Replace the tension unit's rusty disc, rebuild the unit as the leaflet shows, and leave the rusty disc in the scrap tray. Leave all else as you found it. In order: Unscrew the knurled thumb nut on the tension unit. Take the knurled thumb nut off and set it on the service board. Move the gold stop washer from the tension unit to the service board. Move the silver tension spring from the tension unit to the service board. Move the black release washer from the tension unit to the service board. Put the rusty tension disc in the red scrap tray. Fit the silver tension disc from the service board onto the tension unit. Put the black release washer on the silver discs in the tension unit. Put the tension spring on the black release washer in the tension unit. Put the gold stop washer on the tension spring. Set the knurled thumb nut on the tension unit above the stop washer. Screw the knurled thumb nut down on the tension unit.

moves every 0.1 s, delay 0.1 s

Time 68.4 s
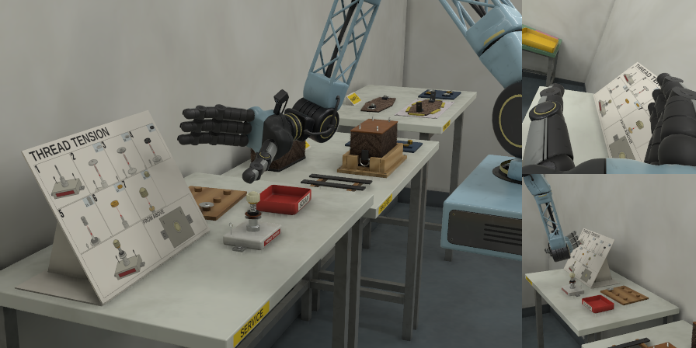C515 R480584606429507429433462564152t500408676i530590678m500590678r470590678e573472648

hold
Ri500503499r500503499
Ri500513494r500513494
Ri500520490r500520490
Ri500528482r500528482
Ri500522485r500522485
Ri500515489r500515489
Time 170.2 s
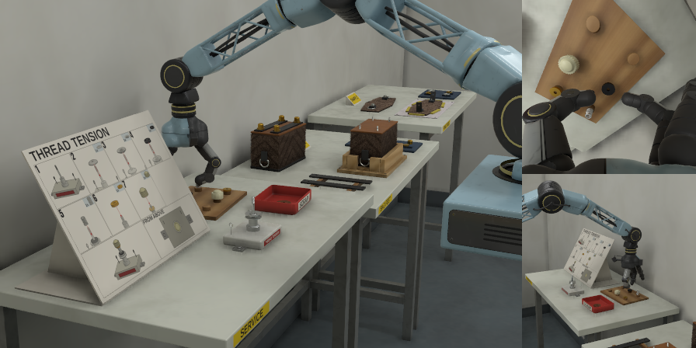C515 R454631706501600500404501472041t500467658i530625657m500531660r470625657e547511662

hold
R501503500t500504500m500497500
R501508500t500506500m500495500
R501511500
R500511500500499500500t500504500m500495500
R500508499t500499500m500499500
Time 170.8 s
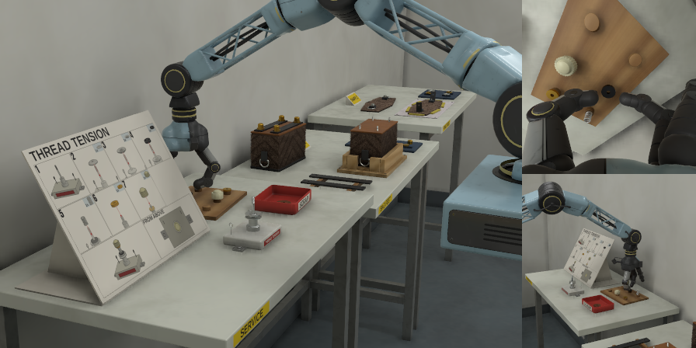C515 R454634706500600500404500472032t500472658i530625657m500526660r470625657e547512662

R500506499t500501499i500497502m500496499r500497502
R500503500t500501500i500500499m500499500r500500499
Rt500500499i500501500m500498500r500501500
Rt500503499i500498502m500495498r500498502
Rt500501500i500501499m500500501r500501500
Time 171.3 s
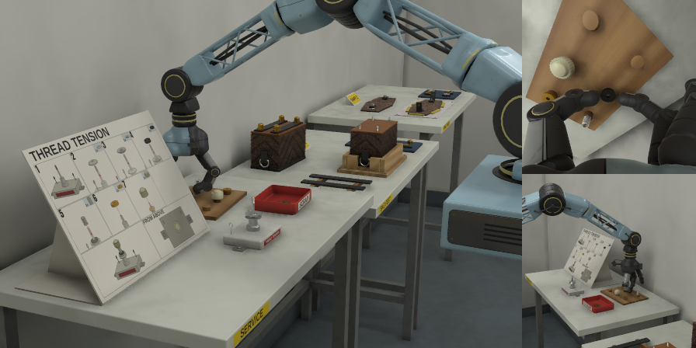C515 R454637706500600500404500472027t500473657i530624657m500523659r470624657e546514663

hold
Rt500502501m500499502
Rt500505500m500495500
Rt500505500i500501500
Rt500505500m500494500
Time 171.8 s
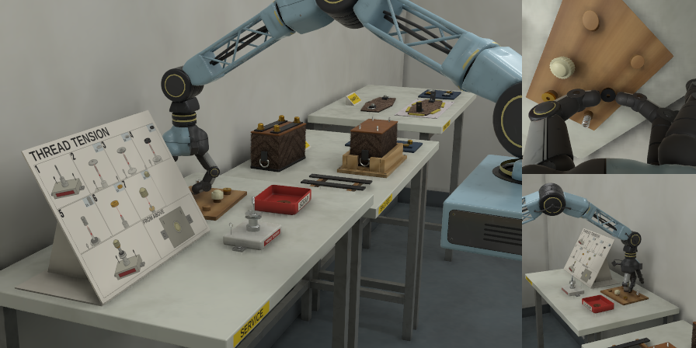C515 R454637706500600500404500472019t500477658i530625656m500519660r470625657e546514663

Rt500499500m500495500
Rt500501499i500498502m500496498
Rt500503497i500495504m500493495r500496504
Rt500507496i500491507m500491494r500492507
R500498500i500492507r500491507
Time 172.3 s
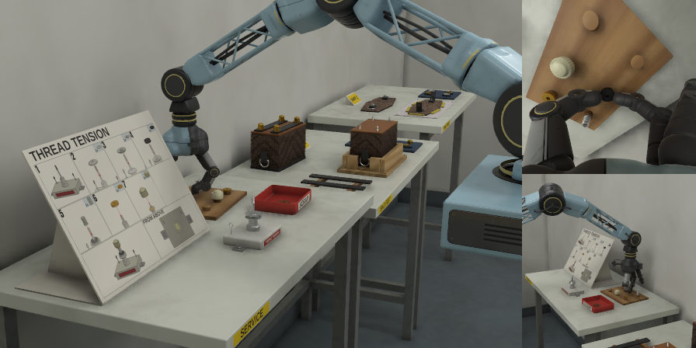C515 R454637706500600500404500472018t500476658i530620661m500517660r470621660e546514663

R500495500t500508497i500492506m500490496r500492507
R502491501i500492506r500492506
R507490503i500492506r500492505
R513488504i500492505m500489495r500492505
R520485504t500507496i500493505r500493504
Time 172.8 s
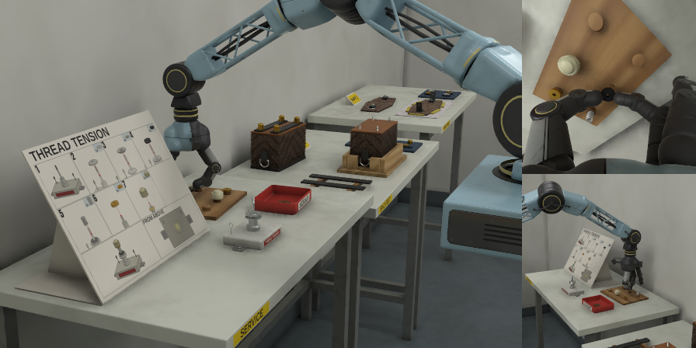C515 R457633707500600500404500472017t500477658i530609669m500518660r470608670e549510663

R526480501i500497502r500492504
R533477496i500497502r500493504
R538477487499500500500i500502499r500493503e532462497
R541477478r500494503e534458493
R542479470e532457487
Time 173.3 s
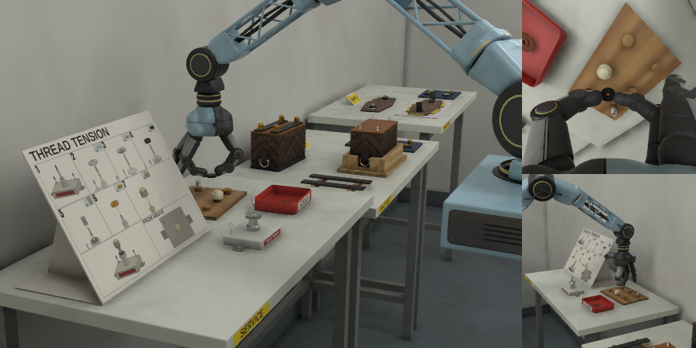C515 R473622703500600500404500472017t500477658i530604673m500518660r470598675e563492661

R539481464e528458481
R536484460e525462479
R533487457e522465477
R531489455e519467476
R527491451e516470474
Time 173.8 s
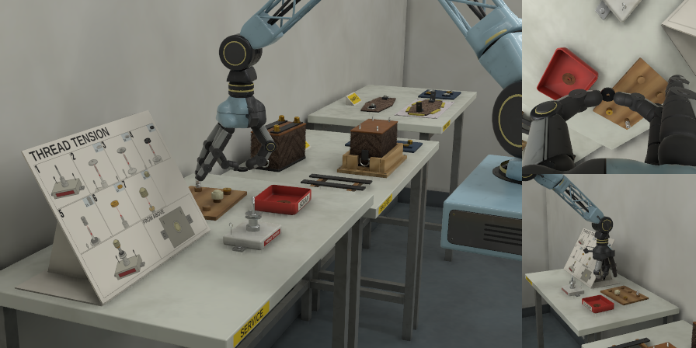C515 R492615683500600501404500471017t500477658i530606671m500518660r470596676e576472650

R523492449e513473473
R520494447e510477473
R515497447499501500500
R509500448
R502503452
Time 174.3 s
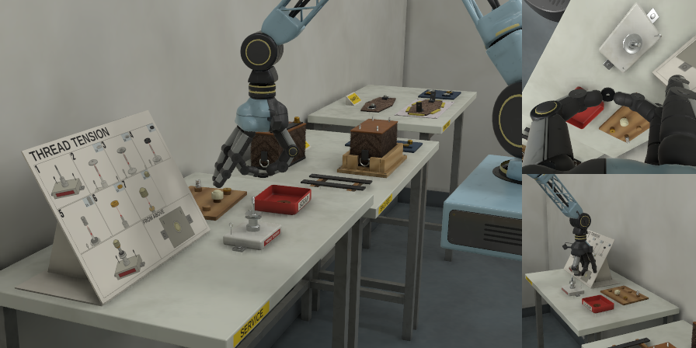C515 R502612657499600500404499472017t500477658i530606671m500518660r470596676e580460636

R494504458
R489506467
R486506476
R488506484
R491504491
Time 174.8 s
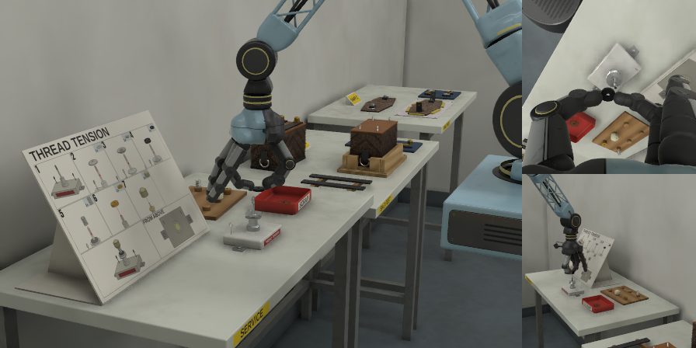C515 R497615641500600500404500472017t500477658i530606671m500518660r470596676e574460630

R495502496
hold
R499500499
hold
hold
R500501501
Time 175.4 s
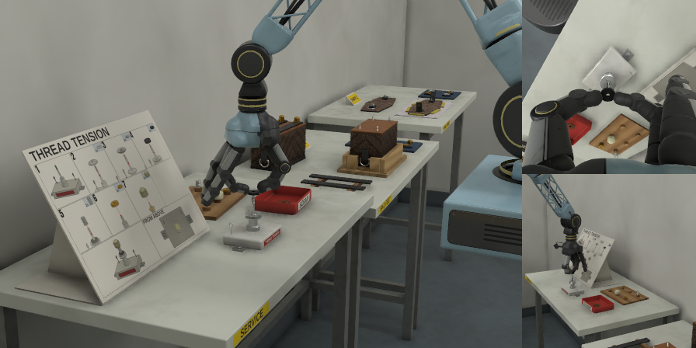C515 R496616640500600500404500472017t500477658i530606671m500518660r470596676e573461630

R499502501
R499504501
R500504500
R500503500
R500503500
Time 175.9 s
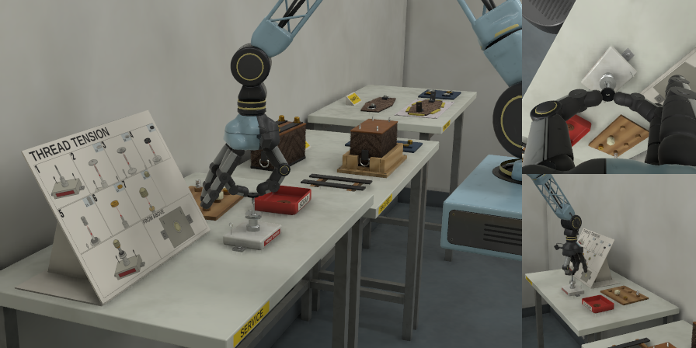C515 R495617640500600500404500472017t500477658i530606671m500518660r470596676e572462631

R500503500
hold
R500501500
hold
hold
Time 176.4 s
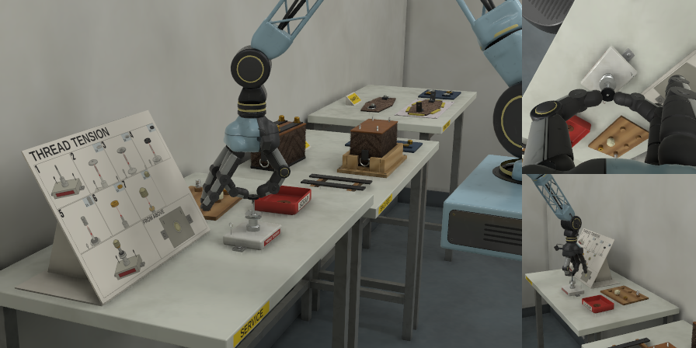C515 R495618640500600500404500472017t500477658i530606671m500518660r470596676e571462631

hold
R500504500
R500508500
R500513500
R500515500
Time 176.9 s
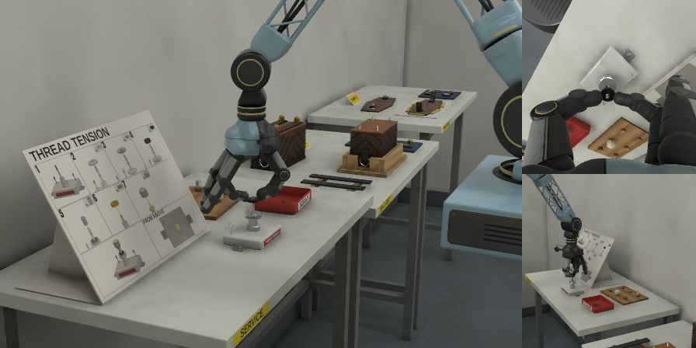C515 R495621640500600499404500472017t500477658i530606671m500517660r470596676e570463632

R501514500
R500511500501499500500
R500508500
R500506499
hold
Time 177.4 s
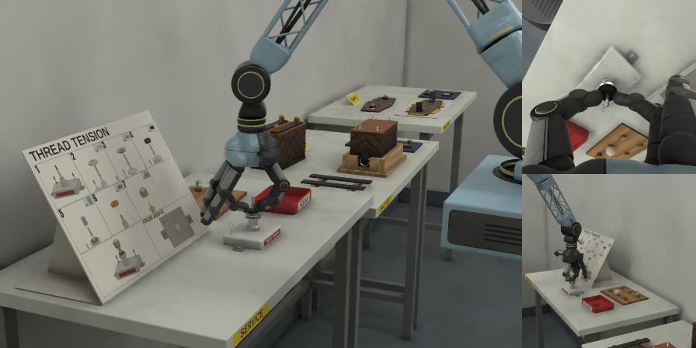C515 R495627640500600500404500472016t500477658i530606671m500517660r470596676e566466633

hold
hold
hold
Rt500504498i500501499m500495498
Rt500500499i500501500m500499500
Rt500499500m500501500
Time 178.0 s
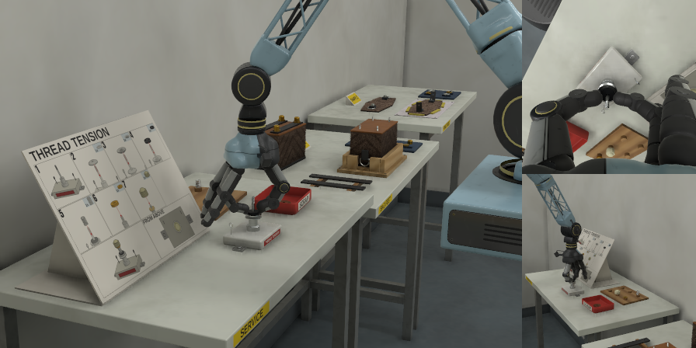C515 R495627640500600500404500472016t500477658i530605672m500517660r470596676e566466633

Ri500501499
Rt500498500m500502500
Rt500496500i500507495m500505500r500511494
Rt500497500i500513491m500505500r500517491
Rt500499500i500514490r500519489
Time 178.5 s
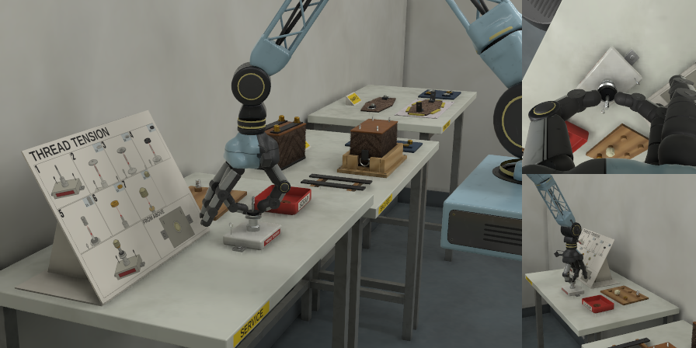C515 R495627640500600500404500472023t500474658i530612668m500521660r470604672e566466633

Ri500511491r500516489
Ri500507494m500501500r500512490
R500498500i500505496r500508494
R500495500r500506495
R500489500i500503497
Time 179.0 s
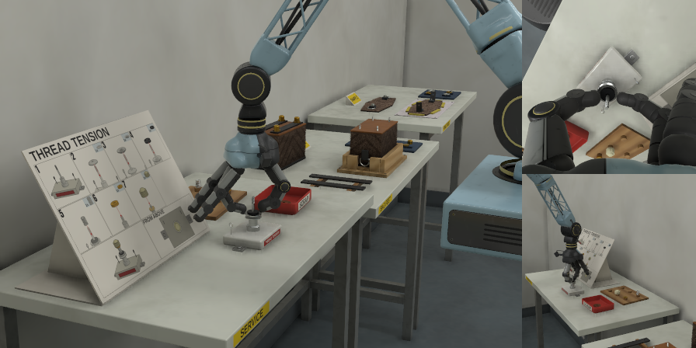C515 R495626640500600500404500472025t500474658i530623658m500523660r470623658e566466633

R501483500
R501479500
R500479500e514492498
R502483502499501500500e513493500
R506488506499503500500e511494499
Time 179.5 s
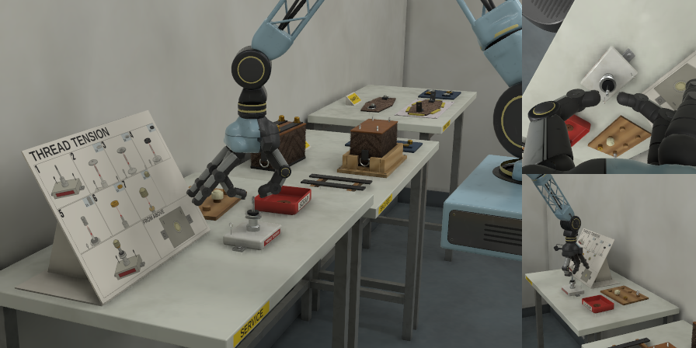C515 R496617640500600500404500472025t500474658i530624657m500523660r470624657e572461631

R510490512500506500500e511494499
R512492519500508500500
R510492530500512500500
R505494540500516500500
R498495548500520500500
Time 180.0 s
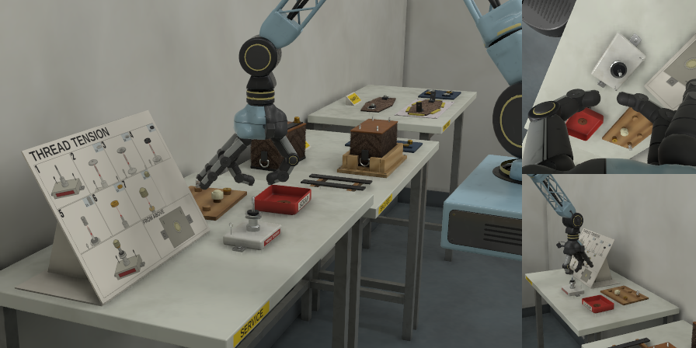C515 R500612652499600500401499489025t500474658i530625657m500523660r470624657e578460633

R493498553500523500500
R489499556500526500500
R486501556500529500500
R482503555501530500500
R480505554501531500500
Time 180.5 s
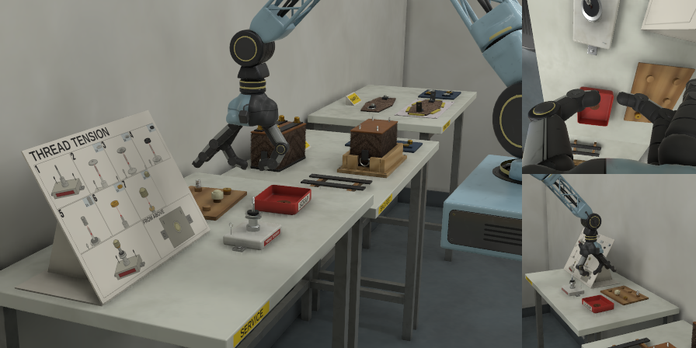C515 R494612680500600499407500536025t500474658i530625657m500523660r470624657e572468641

R478505553501531500500
R477506553501531500500
R474509551502530500500
R471511549502530501500e474536518
R469513546501528501500
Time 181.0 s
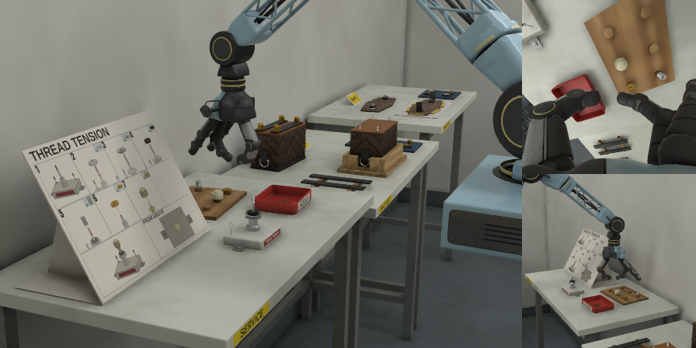C515 R481616706501600499439501579025t500474658i530625657m500523660r470624657e559484650

R469514544501525501500
R468516536501521501500
R469517526502518500500
R473517517502514500500
R476517509501510501500
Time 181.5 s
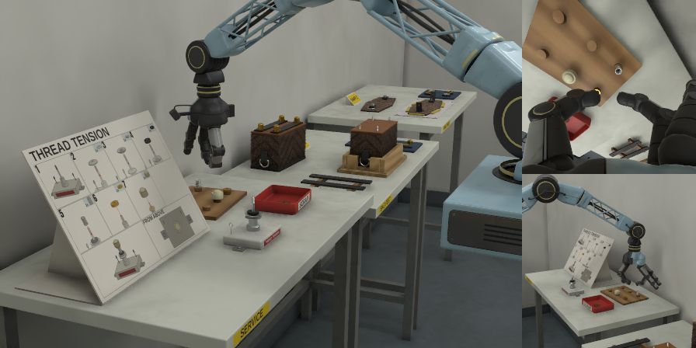C515 R467623722501600499470501595025t500474658i530625657m500523660r470624657e548502656

R482513503501506501500
R489509499501504501500
R493505498
hold
R500500500500500500500
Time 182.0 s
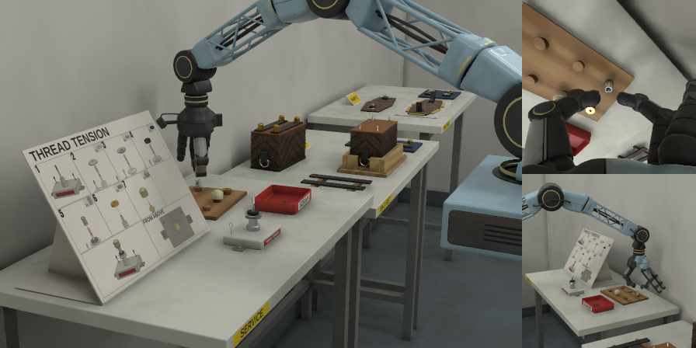C515 R460629724500600500478500598025t500474658i530625657m500523660r470624657e541512657

hold
hold
R500504500
R500508500
R499512500
R499514500
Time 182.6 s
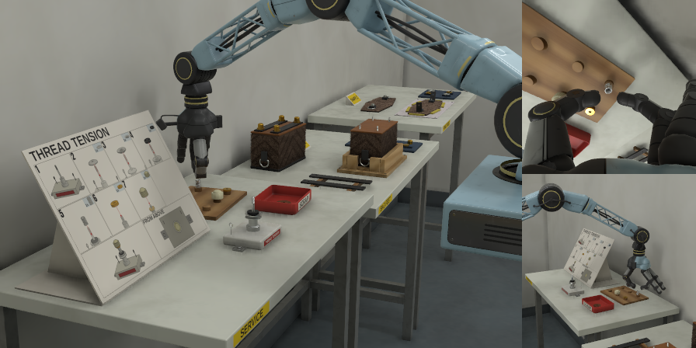C515 R460631724500600500478500598025t500474658i530625657m500523660r470624657e541513657

R500513499
R500511500
R500506500
R500505500
hold
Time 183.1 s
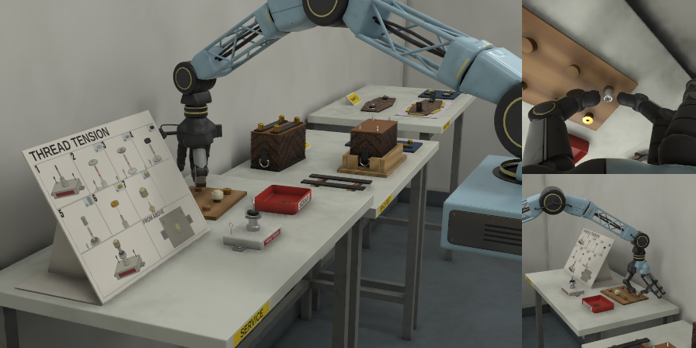C515 R460636724500600500478500598025t500474658i530625657m500523660r470624657e540516658

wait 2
Rt500502500m500498500
Rt500505500m500495500
Rt500505500m500495500
Rt500504500m500495500
Rt500503500m500495500
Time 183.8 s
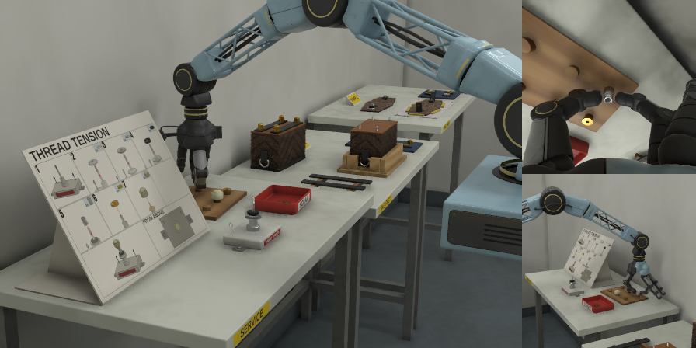C515 R460636723500600500478500598017t500478658i530625657m500519660r470624657e540516658

Rt500503500m500495500
Rt500503500m500495500
Rt500504500m500495500
Rt500500499i500499501m500497498
Rt500502498i500494505m500495496r500497502
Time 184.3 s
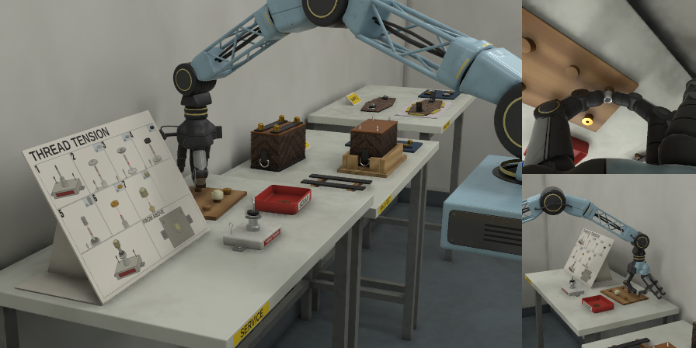C515 R460636724500600500478500598010t500481659i530625657m500514661r470624657e540516658

Rt500503497i500493506m500492495r500492506
R500497500i500492506m500493496r500492506
R501493500t500505498i500492506m500493497r500492506
R505489501500499500500i500492506r500492506
R510487501500496500500i500492505r500492505
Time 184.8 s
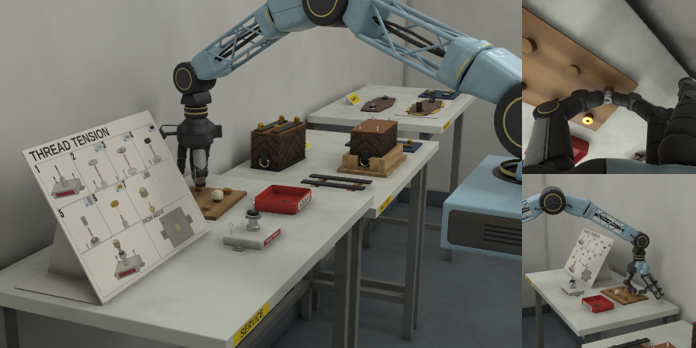C515 R460635723500600500478500598009t500481657i530615665m500513660r470615665e541514657

R517483498500493500500i500492505m500492496r500492505
R522480493500490500500i500492505r500492505
R526477484500486500500i500492505r500492505
R530477475500482500500i500492505r500492505
R532478466499478499500i500492504r500492504e530454489
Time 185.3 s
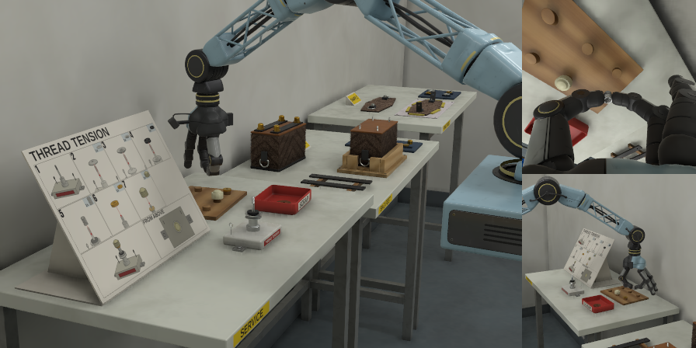C515 R469627721500600500465500594008t500481657i530604672m500513660r470604672e547502656

R532480459499475499500e532455487
R531483455499472499500
R529486451499471499500i500497501r500497501
R526487449499470499500
R524489448499469499500
